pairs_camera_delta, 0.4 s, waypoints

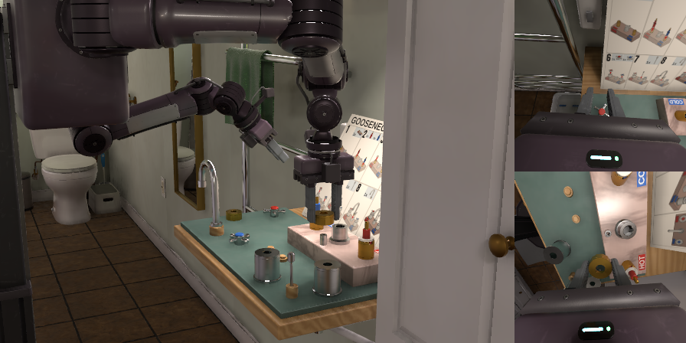R 132 87 1297, 1 97 23, 95 -9 30, 41. L 61 -41 1680, 62 67 41, 36 22 -91, 25. Base. Camera 522, -1 -97 -23

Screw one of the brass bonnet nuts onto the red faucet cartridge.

R: position x=+77 y=-22 z=-29 rotation rx=-0.5 ry=-33.7 rz=-8.2 grip=-11 | L: position x=-1 y=-1 z=+0 | base forward=+0 left=+0 turn_left=+0.0
